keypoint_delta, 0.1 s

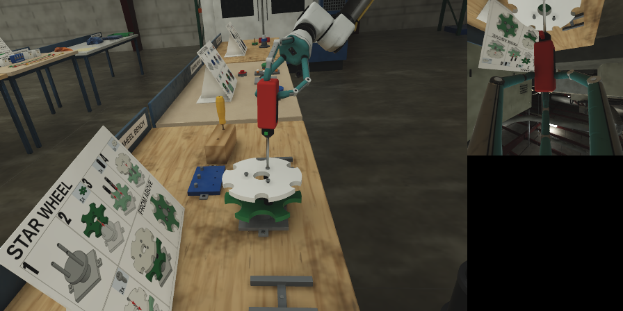R 62 194 697, -50 37 -79, 64 -45 -62, 43, tips 0 -30 202, 25 14 197, -21 15 197. Base. Camera 515, -4 45 89, 100 9 0

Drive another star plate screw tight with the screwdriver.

R492497505523493480507507504t500513497i485492496m508490498 B500500500
